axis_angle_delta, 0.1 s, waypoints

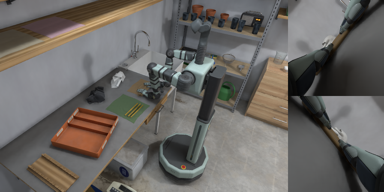R 492 -61 816, 44 9 -89, 88 18 45, 25, tips 47 87 63, 22 120 81, 4 129 86, -15 119 85. L 485 72 815, 42 -10 -90, -88 18 -44, 25, tips 46 -87 62, 22 -120 81, 3 -129 86, -15 -122 82. Base. Camera -305 1377 2039, 41 -67 -62, -84 -54 3

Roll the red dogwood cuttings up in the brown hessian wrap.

right position: 0.2 0.0 -0.2; rotation: -0.31 0.95 -0.04 0.9; gripper: 2.6; thumb: -0.1 -0.1 0.1; index: 0.0 -0.1 0.1; middle: 0.0 0.0 0.0; ring: 0.0 0.3 -0.5
left position: 0.2 0.0 -0.2; rotation: 0.65 0.76 0.09 0.7; gripper: 2.6; thumb: 0.1 0.0 0.1; index: 0.0 0.1 0.1; middle: 0.0 0.0 0.0; ring: 0.0 0.1 0.0
base: 0.0 0.1 0.0
